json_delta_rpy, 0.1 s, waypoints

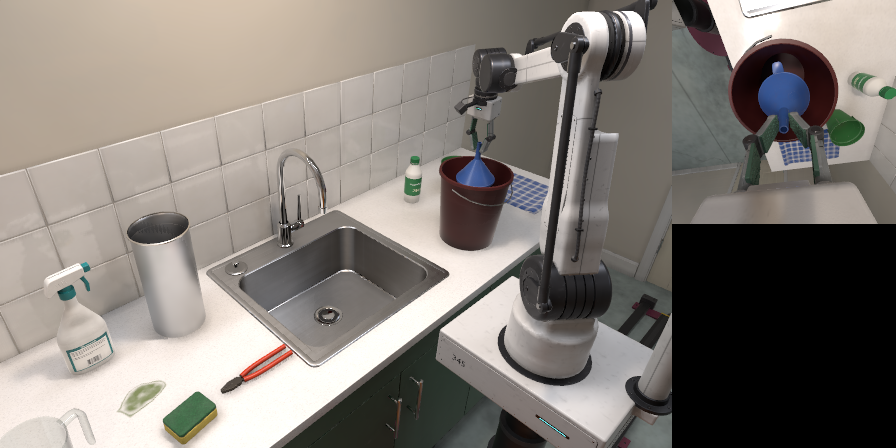R -341 -466 320, -7 0 -100, 2 -100 0, 17. Camera 874 282 922, -55 -64 -54, -75 66 0

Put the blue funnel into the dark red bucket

{"arm": {"position": {"x": -0.9, "y": 1.3, "z": -94.5}, "rotation": {"roll": 0.0, "pitch": -0.1, "yaw": 0.0}, "grip": 0.00}}
